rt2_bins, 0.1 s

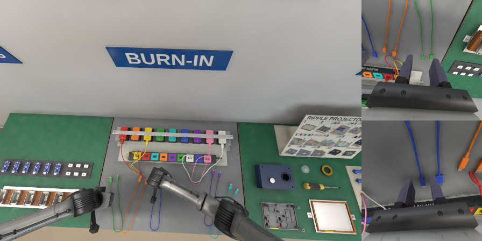R 230 104 37, 0 0 -100, 6 100 0, 34. L 147 339 153, 0 0 -100, 5 100 0, 38. Base. Head 0 69. Camera 216 0 941, 36 0 -93, 0 -100 0

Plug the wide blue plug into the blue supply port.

0 128 128 123 127 128 129 194 128 128 128 128 128 128 152 128 128 128 128 128
